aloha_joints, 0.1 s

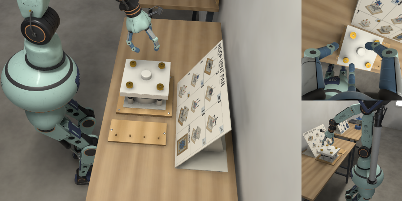R joints 21 -6 128 5 31 94, 376 -144 230, 32 -12 -94, -47 -88 -5, 75, tips 0 -45 146, 39 23 146, -40 23 146. Torso joints 290. Base. Camera 160 -1111 1071, 15 62 -77, 98 -22 1
[0.372, -0.104, 2.233, 0.084, 0.548, 1.648, 0.53, 0.000, -0.045, 0.146, 0.039, 0.023, 0.146, -0.040, 0.023, 0.146, 0.290, 0.000, 0.000, 0.000]

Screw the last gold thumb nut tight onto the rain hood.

[0.377, -0.213, 2.325, 0.105, 0.470, 1.627, 0.53, 0.000, -0.045, 0.146, 0.040, 0.023, 0.146, -0.040, 0.023, 0.146, 0.290, 0.000, 0.000, 0.000]
